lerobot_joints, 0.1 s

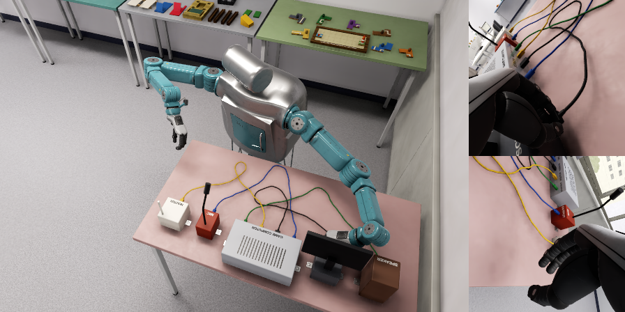R joints 111 72 -80 140 85 -60 -4, 445 -191 133, 32 -11 -94, 34 94 0, 30, tips 15 24 124, 21 69 126, 5 69 125. L joints 48 75 -10 56 104 -104 -98, 440 592 50, 9 1 -100, -27 96 -1, 15, tips 17 -33 123, 21 -64 125, 5 -64 125. Torso joints 163. Base. Camera 1096 639 1286, -50 -39 -77, -60 80 -1
{"right_j1.pos": 110.9, "right_j2.pos": 71.9, "right_j3.pos": -80.2, "right_j4.pos": 139.6, "right_j5.pos": 85.2, "right_j6.pos": -60.3, "right_j7.pos": -4.3, "right_grip.pos": 31, "right_thumb_x.pos": 15.5, "right_thumb_y.pos": 24.2, "right_thumb_z.pos": 124.1, "right_index_x.pos": 21.2, "right_index_y.pos": 69.2, "right_index_z.pos": 125.6, "right_middle_x.pos": 4.5, "right_middle_y.pos": 69.2, "right_middle_z.pos": 124.9, "left_j1.pos": 47.9, "left_j2.pos": 74.5, "left_j3.pos": -9.9, "left_j4.pos": 55.8, "left_j5.pos": 104.5, "left_j6.pos": -103.8, "left_j7.pos": -98.0, "left_grip.pos": 16, "left_thumb_x.pos": 17.0, "left_thumb_y.pos": -33.5, "left_thumb_z.pos": 123.4, "left_index_x.pos": 20.7, "left_index_y.pos": -63.7, "left_index_z.pos": 125.1, "left_middle_x.pos": 4.7, "left_middle_y.pos": -64.0, "left_middle_z.pos": 125.2, "t1.pos": 162.8, "forward.pos": 0.0, "left.pos": 0.0, "turn_left.pos": 0.0}

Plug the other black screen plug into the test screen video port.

{"right_j1.pos": 110.9, "right_j2.pos": 71.7, "right_j3.pos": -80.2, "right_j4.pos": 139.5, "right_j5.pos": 85.1, "right_j6.pos": -60.3, "right_j7.pos": -4.3, "right_grip.pos": 31, "right_thumb_x.pos": 15.8, "right_thumb_y.pos": 24.5, "right_thumb_z.pos": 124.4, "right_index_x.pos": 21.3, "right_index_y.pos": 69.8, "right_index_z.pos": 125.4, "right_middle_x.pos": 4.5, "right_middle_y.pos": 69.2, "right_middle_z.pos": 125.0, "left_j1.pos": 49.9, "left_j2.pos": 73.8, "left_j3.pos": -10.7, "left_j4.pos": 55.0, "left_j5.pos": 103.1, "left_j6.pos": -103.7, "left_j7.pos": -98.0, "left_grip.pos": 0, "left_thumb_x.pos": 19.0, "left_thumb_y.pos": -62.4, "left_thumb_z.pos": 110.4, "left_index_x.pos": 19.7, "left_index_y.pos": -42.7, "left_index_z.pos": 117.0, "left_middle_x.pos": 4.7, "left_middle_y.pos": -54.0, "left_middle_z.pos": 121.2, "t1.pos": 162.8, "forward.pos": 0.0, "left.pos": -0.1, "turn_left.pos": 0.0}
